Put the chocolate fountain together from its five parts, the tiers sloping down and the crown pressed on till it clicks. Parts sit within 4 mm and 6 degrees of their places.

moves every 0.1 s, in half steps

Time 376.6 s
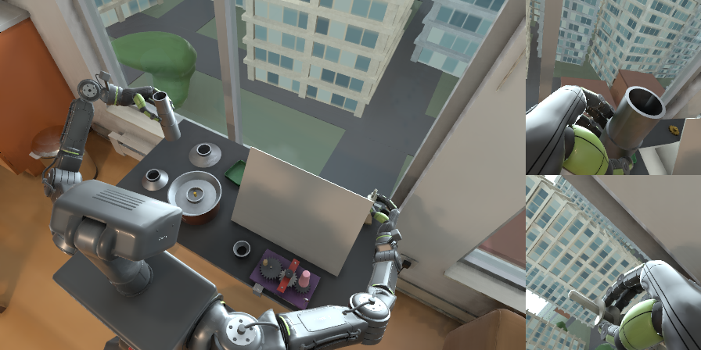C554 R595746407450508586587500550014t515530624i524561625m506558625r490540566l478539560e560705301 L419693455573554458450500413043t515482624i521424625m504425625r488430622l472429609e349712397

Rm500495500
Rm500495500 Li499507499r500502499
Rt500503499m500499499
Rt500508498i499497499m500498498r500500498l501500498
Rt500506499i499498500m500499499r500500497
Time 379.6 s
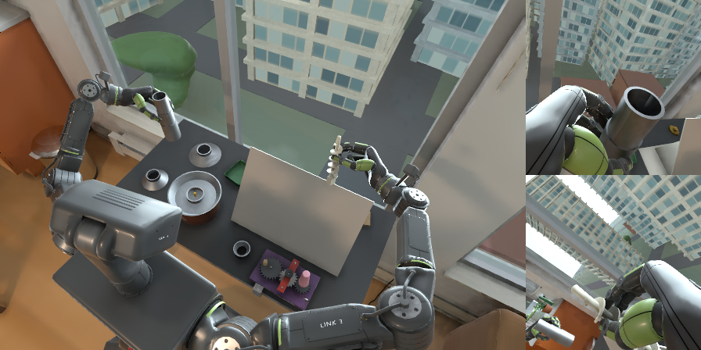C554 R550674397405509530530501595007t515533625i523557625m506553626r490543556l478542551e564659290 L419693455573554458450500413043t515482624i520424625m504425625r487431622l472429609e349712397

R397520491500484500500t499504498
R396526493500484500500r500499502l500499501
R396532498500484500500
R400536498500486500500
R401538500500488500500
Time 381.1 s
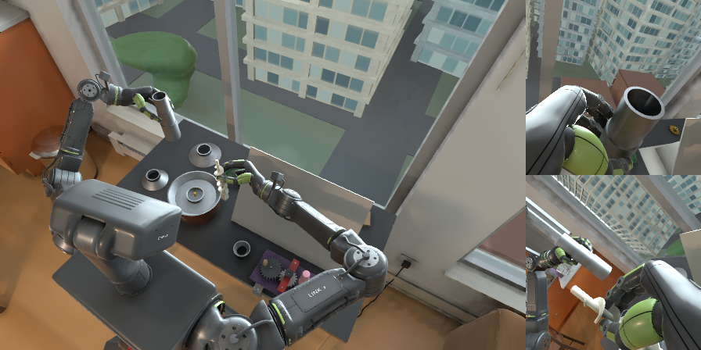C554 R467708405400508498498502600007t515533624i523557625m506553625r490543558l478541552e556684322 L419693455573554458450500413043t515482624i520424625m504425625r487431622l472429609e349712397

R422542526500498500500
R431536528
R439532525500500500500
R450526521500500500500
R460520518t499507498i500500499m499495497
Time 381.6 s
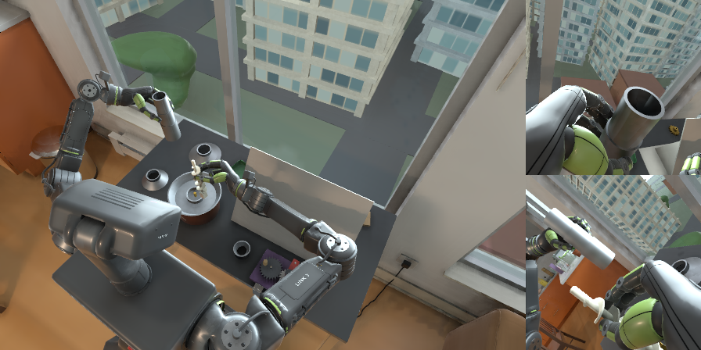C554 R450717412400508496496502600006t515533624i524556625m506553626r490543557l478542552e544696335 L419693455573554458450500413043t515482624i520424625m504425625r487431622l472429609e349712397

R465518516t499506498e466512531
R467518515r500500501
R477512512m500496498l501499501
R489502504500500500500t499504499r500499501
Rt499505499r500499501l501499502
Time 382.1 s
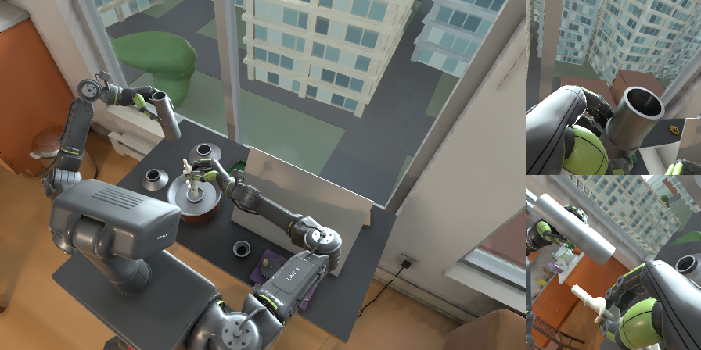C554 R441722417400508496496502600006t515533624i524557625m506553625r490543557l478541552e538699340 L419693455573554458450500413043t515482624i520424625m504425625r487431622l472429609e349712397

hold
hold
hold
R502504499510500505500 Lm500506498r500501499
R504508501518500509500
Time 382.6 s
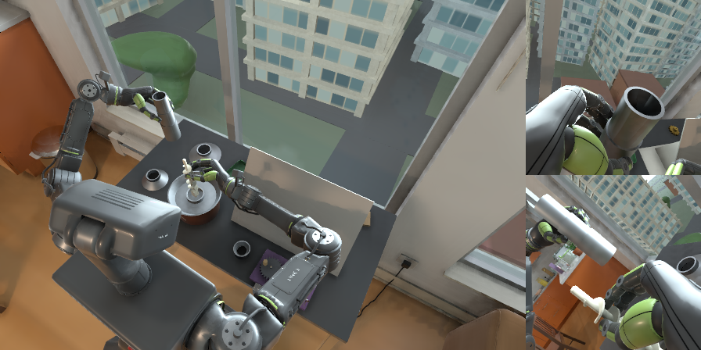C554 R441722417400507496496499600007t515533624i524557624m506553625r490542558l479540553e537701340 L419693455573554458450500413043t515482624i520424625m504425625r487431622l472429609e349712397

R505510502518500511500
R503506501516498509500
R500502500510498505500
hold
R501498497
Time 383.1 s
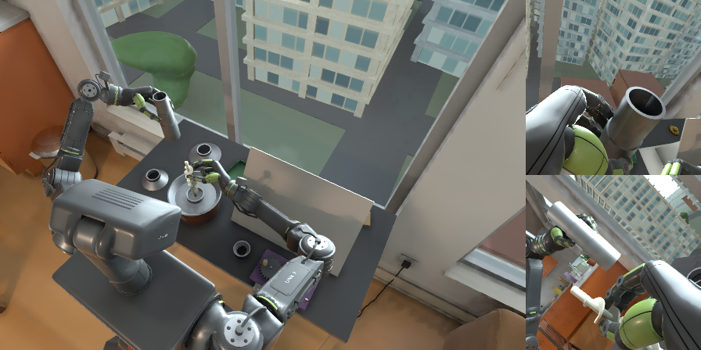C554 R442724418400502495495487599007t515533624i524557624m506553625r490542558l479540553e535707339 L419693455573554458450500413043t515483624i520424625m504425625r487431621l472429609e349712397

hold
hold
hold
R501498496
R502498495
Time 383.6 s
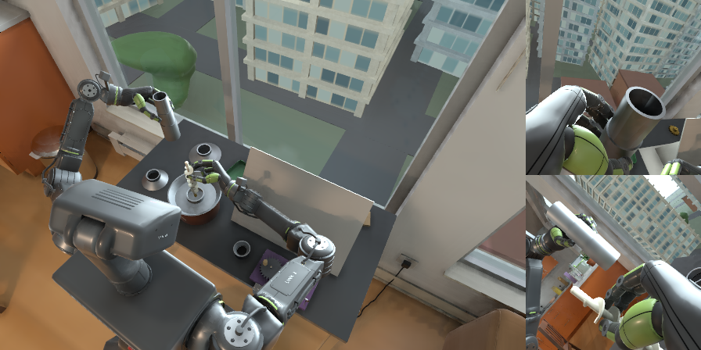C554 R442724418400502495495487599007t515533624i524557624m506553625r490542558l479540553e535707339 L419693455573554458450500413043t515483624i520424625m504425625r487431621l472429609e349712397

hold
hold
hold
R499498498497502503500
R497500497495502504500
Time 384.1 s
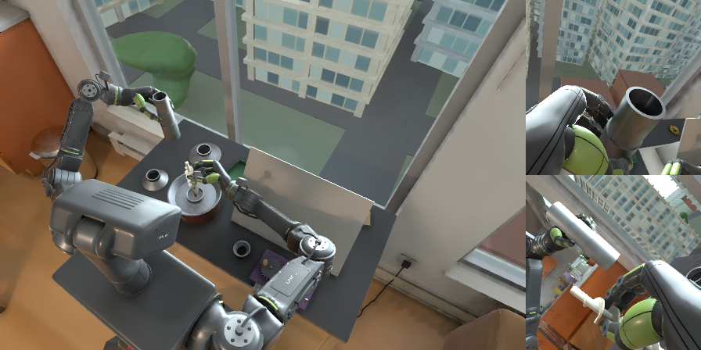C554 R442724418400501496496488599007t515533624i524557624m506553625r490542558l479540553e535708339 L419693455573554458450500413043t515483624i520424625m504425625r487431621l472429609e349712397

R499502496
R499504498
R499506498
R501506497
R501504496
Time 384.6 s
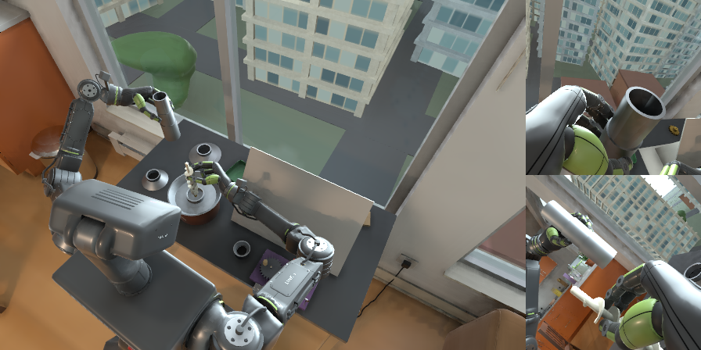C554 R442726418400500496496489599007t515533624i524557624m506553625r490542558l479540553e534709339 L419693455573554458450500413043t515483624i520424625m504425625r487431621l472429609e349712397

Ri500501501m500495498
hold
hold
R501502497
R501508497
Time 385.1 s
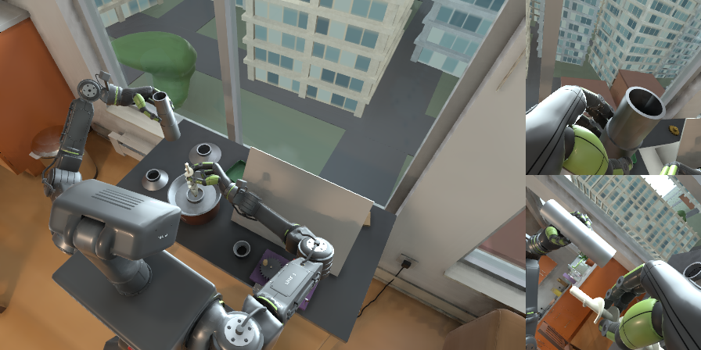C554 R442727418400500496496489599007t515533624i524558625m507553626r490542558l479540553e534709339 L419693455573554458450500413043t515483624i520424625m504425625r487431621l472429609e349712397

R499512498
R499512498
R501512497
R501510496
hold
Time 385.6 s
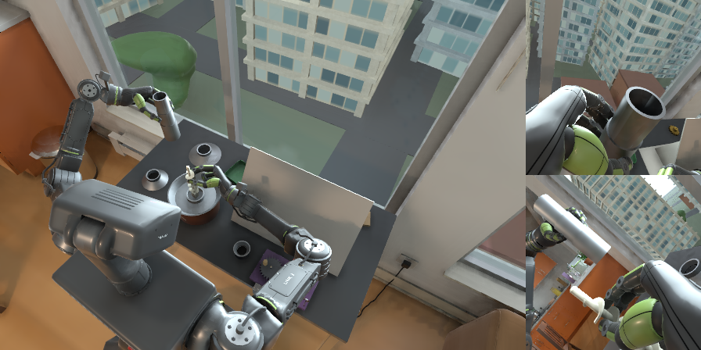C554 R442731418400500496496489599007t515533624i524558625m507553626r490542558l479540553e533711339 L419693455573554458450500413043t515483624i520424625m504425625r487431621l472429609e349712397

hold
R501498497
hold
Rt499505499i500499500m499497499
R501496497t500502500m500499500
R503496497500502500500t500499500i500501500m500501500
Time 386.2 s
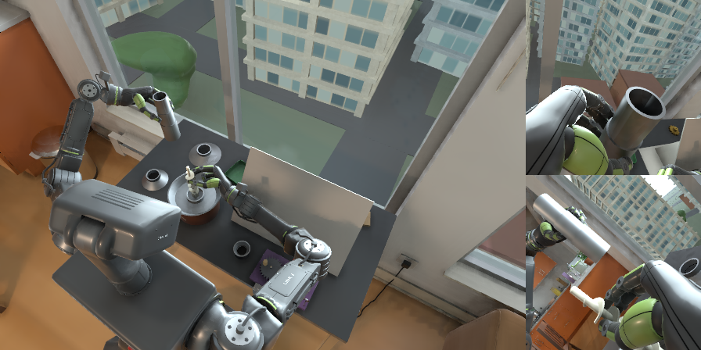C554 R442731418400500496496489599008t516532625i524557626m506553626r490542558l479540553e533711339 L419693455573554458450500413043t515483624i520424625m504425625r487431621l472429609e349712397

R505496496500504500500t500496500i500504500m500503500
R505498496500504500500t500495500i500506500m500505500
R505498496500504500500t499483499i500517500m500519499r500499503l500500502
R505496496500504500500t500482500i500519500m500524499r500498503l500500503
R505496496500504500500t500488500m500522499r500498504l500500503
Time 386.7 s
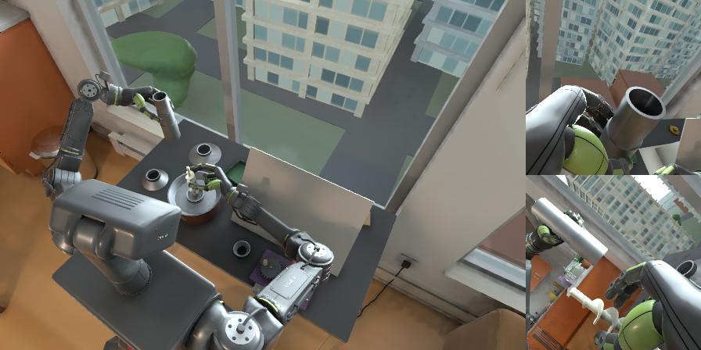C554 R443731418400500500500490599044t515516625i524576626m506574625r490540561l478540556e534713337 L419693455573554458450500413043t515483624i520424625m504425625r487431621l472429609e349712397

R503498497500504500500t500496500m500511500r500499503l500500503
R503498497500504500500m500502500
R505498496r500500502
R514494497500502500500r500500502 Lt502486498i501507500m499506499
R524490496l500499501 L501494496
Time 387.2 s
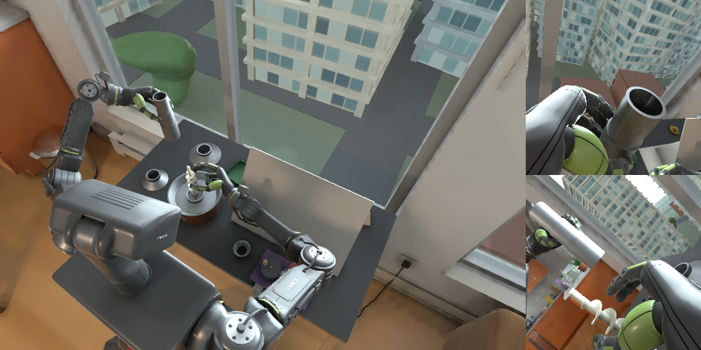C554 R445730418400500503503490599050t515514624i524580625m506580625r490539565l478540558e535714335 L419693455573554458450500413043t515482624i521424626m503425625r487431621l472429609e349712397

R535480497r500501501 L504482488
R539466495r500501501 L509470476501502502500
R533442491501498497500l501500501 L515466457501506502500
R528422484500494494500 L521470438500508500500
R531410474497492492500 L529474423500508500500
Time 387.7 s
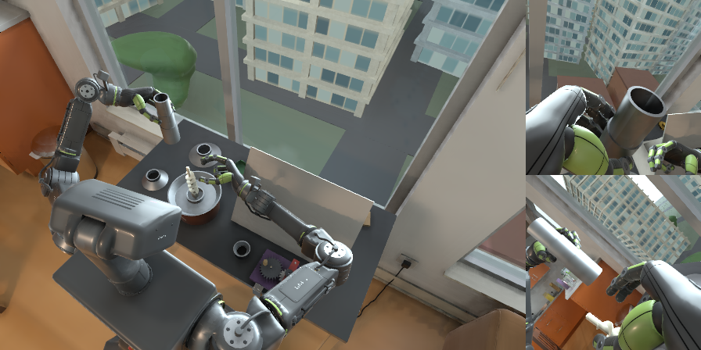C554 R454717416400503501500490600050t515514624i524580625m506579625r490540566l479539560e543703333 L423686445571555455447500415043t516482625i521424626m503425625r487431621l472429609e348711397

R540408463497492492500 L535478416501508502500
R549412452497492492500 L537484418501508502500
R555420445497492492500 L537492424500508500500t500486497m501505498
R558436440499492492500 L533496436500506500500
R559446438499492492500 L532500445500506500500
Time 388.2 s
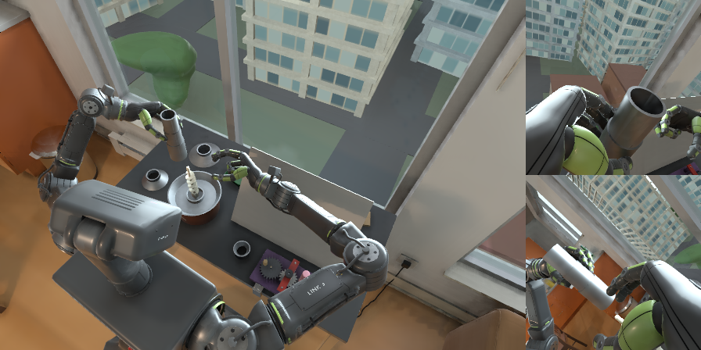C554 R468696402401510494494493600050t515514624i524580625m506579625r490540566l479539560e556676322 L432684425567556452442499419043t515482624i521424626m504425625r487431621l472429609e347714394

R555458437497494492500 L529504454500506500500
R550470443497494492500 L526506464500504500500
R546480448500494494500 L523506475500504500500
R541486454501494496500 L518506483
R534490463499494496500 L509502490
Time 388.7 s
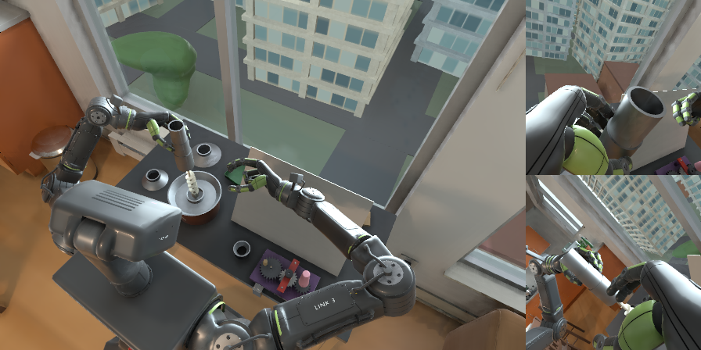C554 R481690388402516490489495599050t515514624i524580625m506579625r490540566l479539560e561662306 L438686418566556449439499421043t515482624i521424626m504425625r487431621l472429609e348715394

R526492472499496496500
R515496482
hold
hold
hold
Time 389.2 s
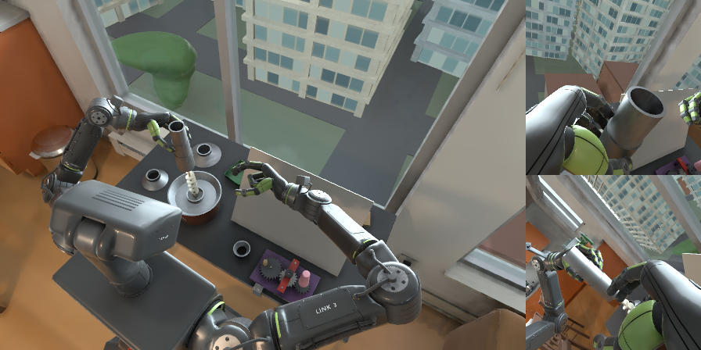C554 R484690385402517489488496599050t515514624i524580625m506579625r490540566l479539560e562659302 L438687418566556449439499421043t515482624i521424626m504425625r487431621l472429609e348716394

hold
L501506497501500497500
L500514500502500495500
L499522498
L501526497
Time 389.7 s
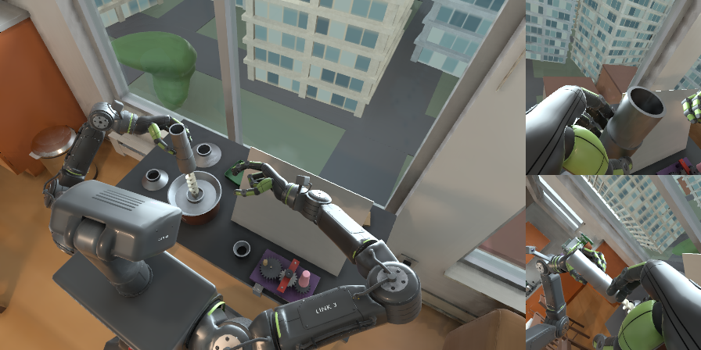C554 R484690385402517489488496599050t515514624i524580625m506579625r490540566l479539560e561659302 L438690418567555450439501421043t515482624i521424626m504425625r487431621l472429609e348719391

L501530497
L501532497
L501532496
L501532496
L499536496
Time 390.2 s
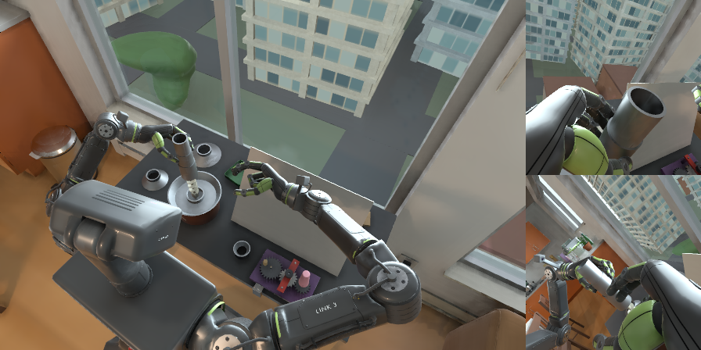C554 R483690385402517489488496599050t515514624i524580625m506579625r490540566l479539560e561659302 L438700418567555450439501421043t515482624i521424626m504425625r487431621l472429609e349725386

L499542498t500486498i499508498
L501554497
L501566497
L501566496
L499560496
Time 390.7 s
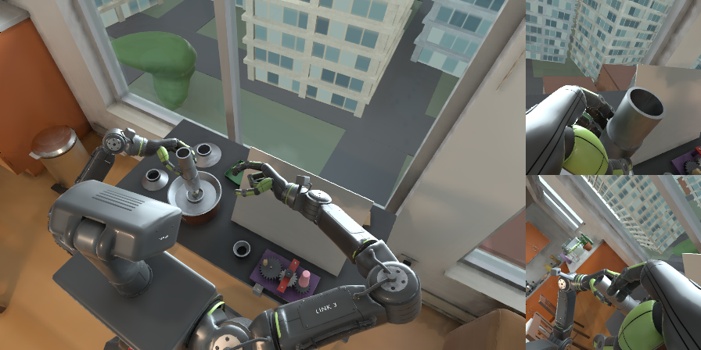C554 R484690385402517489488496599050t515514624i524580625m506579625r490540566l479539560e561659302 L438717418567555450439501421043t515483624i521425625m504425625r487431621l472429609e350734377

L499552498
L501544497
L501532497e511518482
L499522498e508514487
L499510498
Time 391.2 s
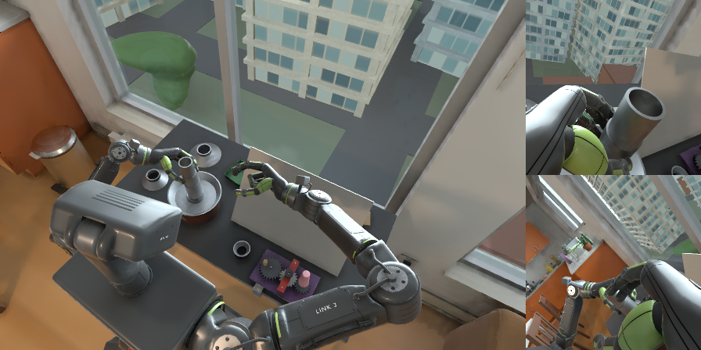C554 R484690385402517489488496599050t515514624i524580625m506579625r490540566l479539560e561660302 L438727418567555449439501421043t514483624i521425625m504425625r487431621l472429609e351739371

hold
hold
L501496497501500504500
L502498499500500506500
hold
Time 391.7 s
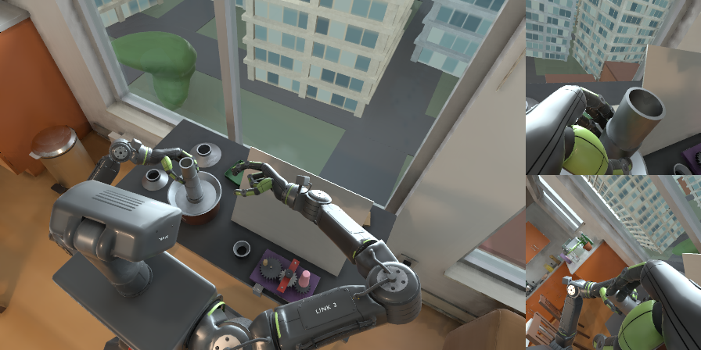C554 R484690385402517489488496599050t515514624i524580625m506579625r490540566l479539560e561660302 L439727419565557450439499421043t514483624i521425625m504425625r487431621l472429609e351738372

hold
hold
L499500496
L499504496
L499508498
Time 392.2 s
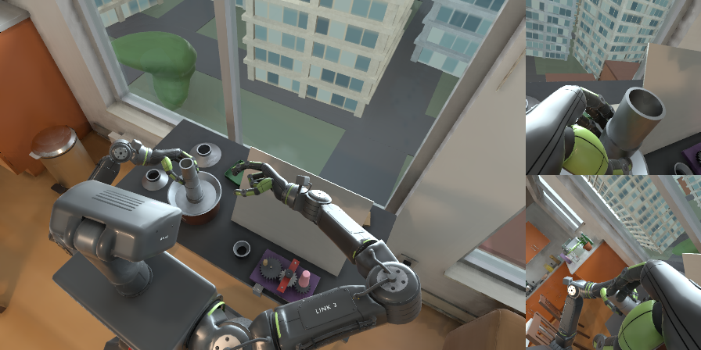C554 R483690385402517489488496599050t515514624i524580625m506579625r490540566l479539560e561660302 L438728418565557449439499421043t514483624i521425625m504425625r487431621l472429609e351738371

L501510497t502485497i500506499
L501510497
L499510498500500500500
L499512498
L499512498
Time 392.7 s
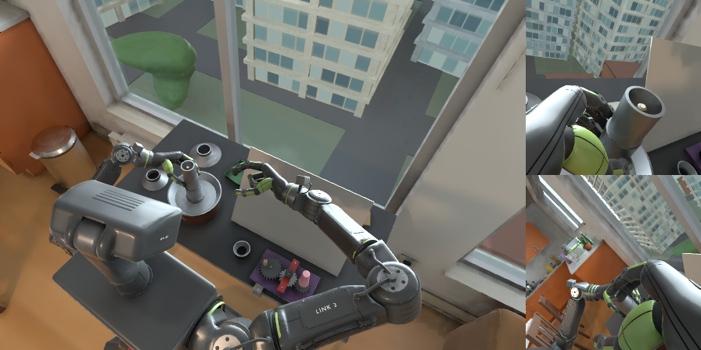C554 R484690385402517489488496599050t515514624i524580625m506579625r490540566l479539560e561660302 L439732418565556449439499421043t515482624i521424625m504425625r487431621l472429609e351739369

hold
hold
hold
L501498497t500493500i500504500m500503500
Lt499500500i499500500m500501500r500501500
L499496498t500502500i500498500m500498500r500498500l500498500
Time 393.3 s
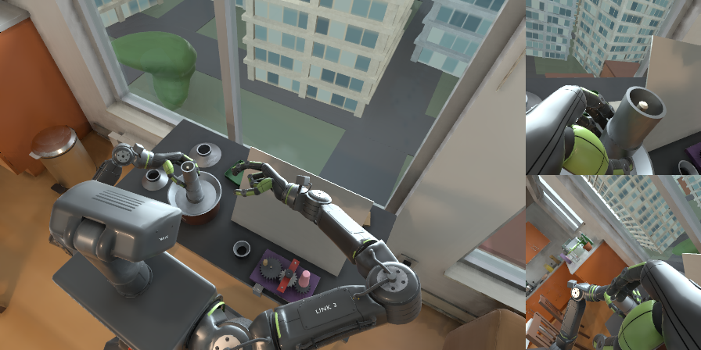C554 R484690385402517489488496599050t515514624i524580625m506579625r490540566l479539560e561660302 L439732418565556449439499421044t515483625i521424626m504425625r487431621l472429609e351739369

L497494499t500503500i500495500m500495500r500495500l500495500
L486492509t500510500i500489500m500489500r500483500l500485500
L473492520t500522499i500479500m500478500r500474500l499476497
L461492534500496500500t500519500i500484500m500482500r500478500l500479496
L457494548500492500500t500511500i500490500r500486500
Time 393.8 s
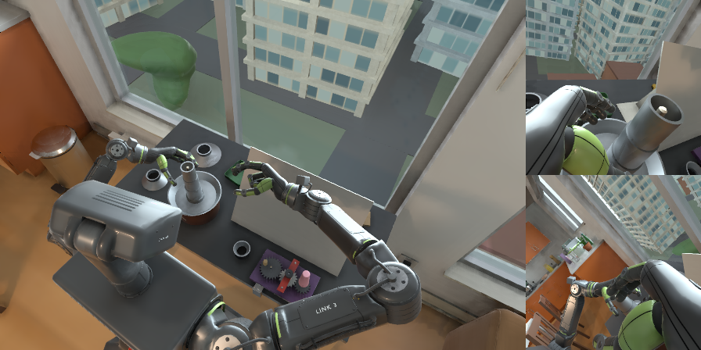C554 R484690385402517489488496599050t515514624i524580625m506579625r490540566l479539560e561660302 L433731423566556450440499420084t515503624i521404626m504404625r487406622l471405607e350738370

L466506567500484500500l501496498
L475522582500476500500i500499500
L486532589501472502500
L491536592503472501500
L493538591503472501500
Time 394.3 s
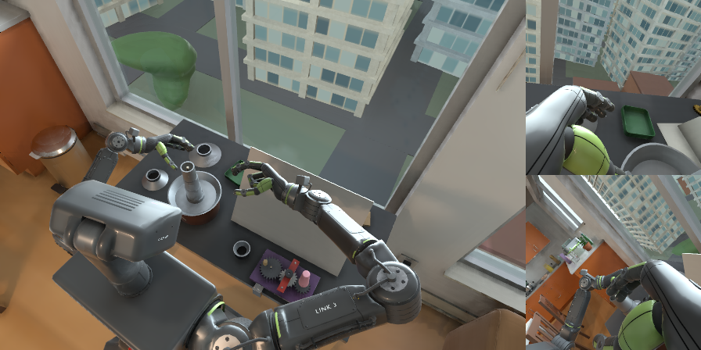C554 R484690386402517489488496599050t515514624i524580625m506579625r490540566l479539560e561660302 L427739449575556466460499408089t515505625i521401626m504402625r487401622l473403606e353737376

L495540590503470501500
L497540585503470501500
L499538578502474499500
L501534571500476500500
L504532560501478502500
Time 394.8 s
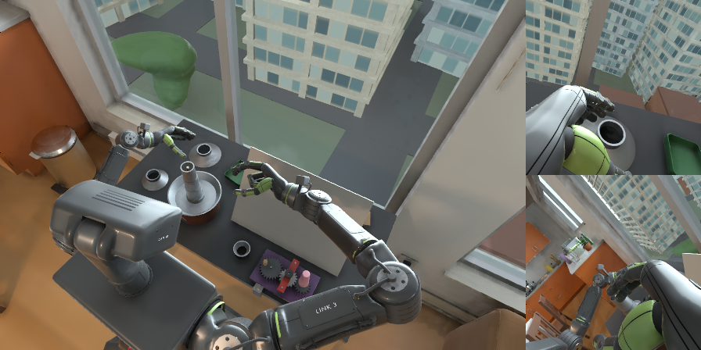C554 R483690386402517489488496599050t515514624i524580625m506579625r490540566l479539560e561660302 L427749471581557485482499402089t515505625i521401626m504402625r487401622l473403606e362738383

L507528551503480501500
L508526542503484501500
L508522531501488502500
L510518522501490502500
L508508510
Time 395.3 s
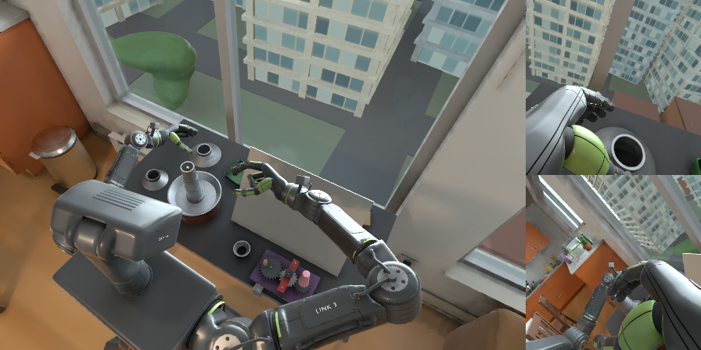C554 R483690385402517489488496599050t515514624i524580625m506579625r490540566l479539560e561660302 L429756482582557495494499400089t515505625i521401626m504402625r487401622l473403606e368739386

L504502501502496499500
L499496498502498499500
hold
hold
Lt500501500i500499500m500506500r500501500
Lt500503499i498497499m500525494r500519498l500506502
